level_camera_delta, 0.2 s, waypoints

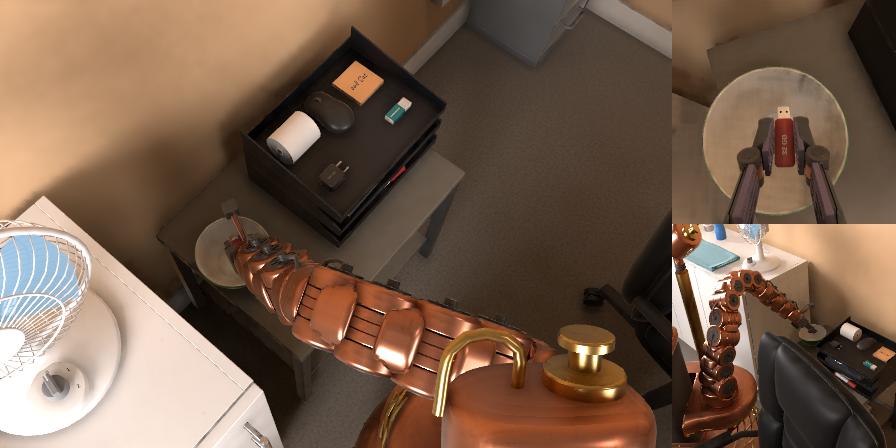R -155 1199 506, -32 79 52, 85 0 53, 17. Camera 1752, 2 91 42, 100 -3 0

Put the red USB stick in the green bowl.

R500513502498500498491
